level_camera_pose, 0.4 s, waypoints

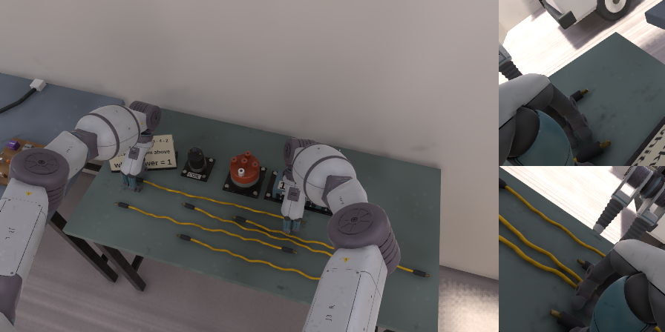R 124 1129 547, 0 100 0, -28 0 -96, 22, tips 21 35 153, 33 78 154, 9 78 154. L -409 1129 714, -1 100 0, 29 0 96, 29, tips 21 -34 153, 34 -83 155, 9 -84 155. Camera 1149, -1 83 56, 100 2 0
R531782387500600500472500404022t500500500i500500500m500500500 L398782428499600500529500596029t500500500i500500500m500500500

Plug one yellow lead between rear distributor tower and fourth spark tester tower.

R531782388500600499472499404018t501505500 L398782428499600499529501596037t500507501i500499500m500499500
